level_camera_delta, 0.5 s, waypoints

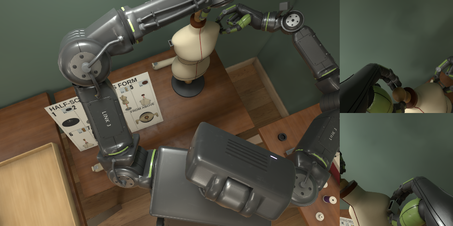R 167 699 493, -87 35 -35, -38 -1 93, 19, tips 15 28 124, 24 63 125, 7 63 125, -10 43 56, -22 42 51. L 77 566 457, 0 100 0, 28 0 -96, 29, tips 15 -25 124, 24 -69 125, 7 -69 125, -10 -40 64, -21 -39 58. Base. Camera 1109, -1 97 26, 100 1 0

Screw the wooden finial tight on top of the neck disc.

R502500501500500500485t501514496i499495499m499492497r500500500l501499501 L501501500500463500481t501488498i499505499m499505499r500500499l501500499
